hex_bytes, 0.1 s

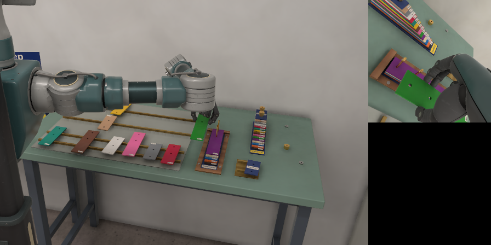R 101 670 1265, -1 100 -2, 98 0 -22, 42, tips 15 17 124, 24 74 125, 6 74 125, -9 40 63, -21 39 57. Base. Camera 768, 2 48 88, 100 -4 0

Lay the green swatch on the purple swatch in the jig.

7FA80A806800800800B77800800800800800800800800800800800800800800800800800800
